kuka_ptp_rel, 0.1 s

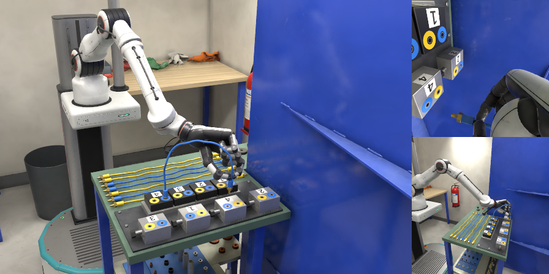R joints -10 50 82 -52 -39 -16, 893 252 165, 88 3 -48, -2 100 2, 0, tips 24 54 155, 27 73 157, 10 64 89, -14 61 79, -31 60 72. Torso joints 590. Base. Camera 1834 -303 787, -82 40 -41, 43 90 2

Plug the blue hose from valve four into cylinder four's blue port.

PTP_REL {A1 -0.28, A2 1.00, A3 -0.23, A4 1.13, A5 0.33, A6 -1.24}
GRIP(0.5)
